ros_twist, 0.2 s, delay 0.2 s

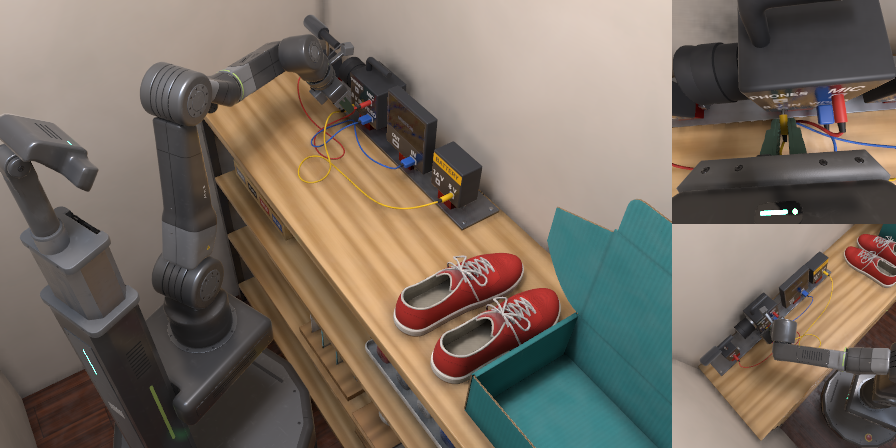R 616 -35 65, 47 -20 -86, -39 -92 0, 11. Camera -485 -848 1110, 54 42 -73, 59 -81 -3

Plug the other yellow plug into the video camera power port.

twist: {linear: {x: 0.022, y: -0.006, z: 0.004}, angular: {x: 0.00, y: 0.00, z: 0.00}}
gripper: {position: 0.000}
